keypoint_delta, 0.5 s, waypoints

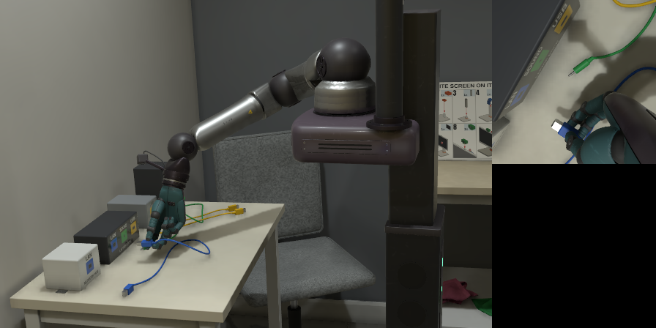R -262 551 1470, -36 46 -81, 3 87 48, 3, tips 20 53 119, 22 74 127, 3 68 126, -9 33 68, -20 33 62. Base. Camera 615, -1 25 97, 100 5 0

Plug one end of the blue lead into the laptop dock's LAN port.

R502513504485491502485484496t500523485i499486498m502483493r500500500l501500500 B500500501
